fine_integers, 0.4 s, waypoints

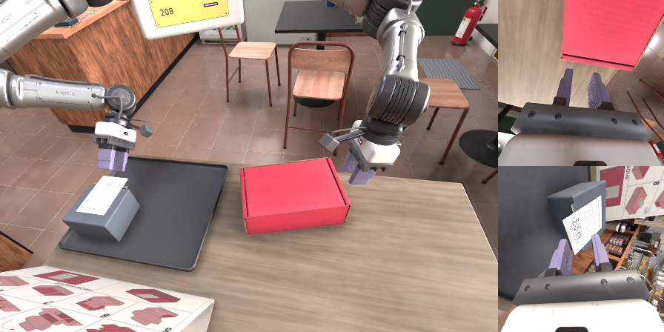R 376 -292 982, 72 -33 -61, 55 -26 79, 35. L 603 259 1007, -1 -18 -98, -99 16 -2, 28. Camera 917 -16 1434, -68 10 -72, 23 97 -8
37588,-29235,98214,19398,12362,6096,3459,60333,25868,100720,19442,-22986,2048,2811

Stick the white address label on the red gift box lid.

38074,-29221,96261,19413,12373,6086,3459,60404,25965,100808,19476,-22995,2042,2810
